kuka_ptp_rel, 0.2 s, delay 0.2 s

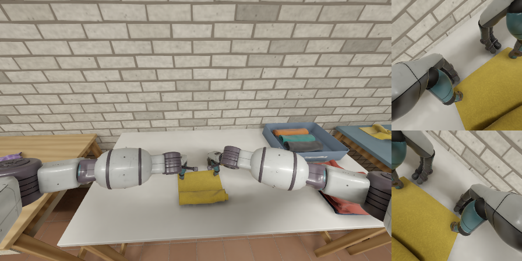R joints 75 45 -85 107 32 -58 60, 677 -103 821, -1 0 -100, 96 26 -1, 33, tips 21 31 153, 30 85 154, 6 85 154. L joints 81 41 -94 110 27 -69 82, 654 73 822, -2 -1 -100, -100 3 2, 34, tips 21 -31 153, 30 -85 155, 6 -86 155. Torso joints 518. Base. Head 0 38. Camera 174 0 1503, 79 0 -61, 0 -100 0

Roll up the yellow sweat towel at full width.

R: PTP_REL {A1 -0.14, A2 -0.06, A3 -0.01, A4 -0.16, A5 -0.13, A6 0.13, A7 0.01}
R: GRIP(33.7)
L: PTP_REL {A1 -0.11, A2 -0.04, A3 -0.01, A4 -0.13, A5 -0.10, A6 0.09, A7 0.00}
L: GRIP(34.7)
L: SET_thumb({thumb_x 0.1, thumb_y 0.1, thumb_z 1.0})
